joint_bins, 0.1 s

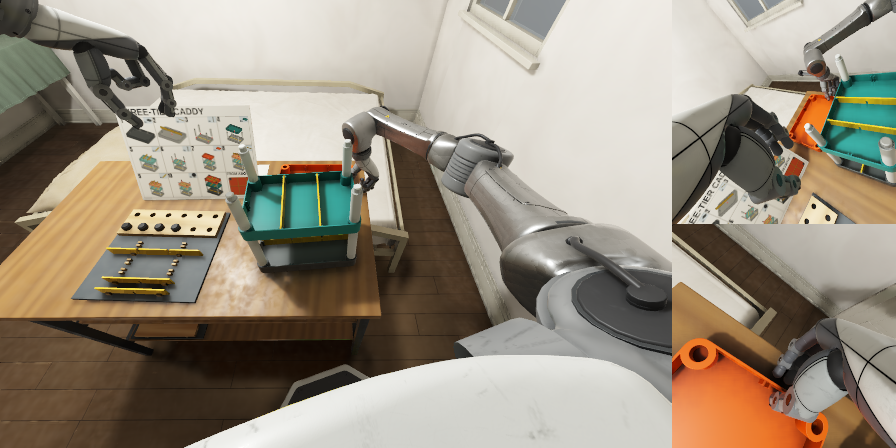R joints 60 41 -55 52 -118 90 -54, 727 -284 22, 13 41 -90, -26 -86 -43, 18, tips 16 33 134, 25 67 135, 7 68 135, -11 43 71. L joints 117 75 -96 117 113 -47 10, 604 160 422, 0 -1 -100, -62 79 -1, 34, tips 14 -25 134, 26 -76 135, 7 -76 135, -11 -43 71. Torso joints 695. Base. Head -17 52. Camera 128 -22 626, 59 -18 -79, -30 -95 0

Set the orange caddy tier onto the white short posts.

128 128 128 128 128 128 128 26 128 130 128 128 126 128 128 127 128 128 128 128 128 128 128 128 128 128 128 85 128 128 128 128 128 128 128 128 128 128 128 128 128 128 128 128 128 128
